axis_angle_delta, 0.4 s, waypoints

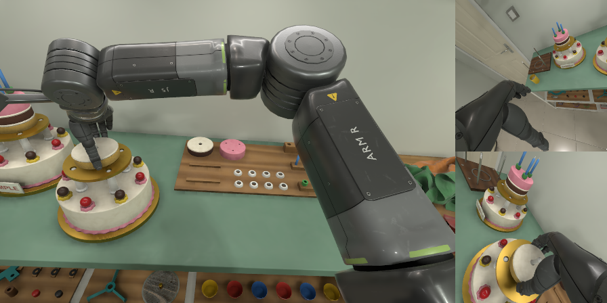R 609 -52 168, 1 0 -100, 100 -5 1, 79, tips 15 1 125, 21 94 126, 4 95 125, -12 90 121, -28 105 102. L 462 373 356, 0 0 -100, -100 0 0, 96, tips 15 12 123, 21 -106 124, 4 -106 125, -13 -107 122, -28 -104 102. Base. Head -35 30. Camera 141 -50 475, 63 -50 -59, -57 -82 8

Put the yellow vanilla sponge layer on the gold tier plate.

right position: 0.0 0.0 -0.6; rotation: 0.66 0.75 0.10 0.4; gripper: 7.7; thumb: -0.1 0.0 0.0; index: 0.1 0.1 0.0; middle: 0.0 0.1 0.0; ring: 0.0 0.1 0.0; little: 0.0 0.0 0.0
left position: 0.0 0.0 0.0; rotation: 0.60 -0.80 -0.04 0.1
base: 0.0 0.0 0.1
